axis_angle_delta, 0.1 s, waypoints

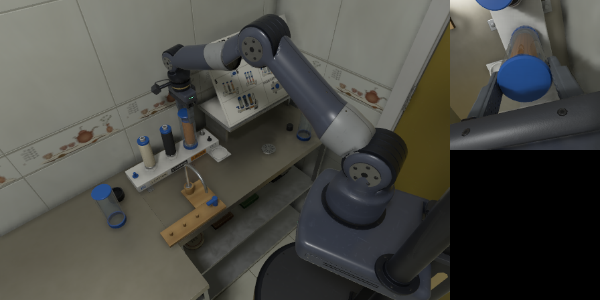R 667 -116 965, -1 0 -100, 92 -40 0, 57. Base. Camera 141 544 1614, 35 -62 -71, -89 -46 -3

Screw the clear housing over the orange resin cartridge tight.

position: 0.1 0.1 0.1; rotation: 0.00 -0.02 -1.00 28.2; gripper: 6.7
base: 0.0 0.0 0.0
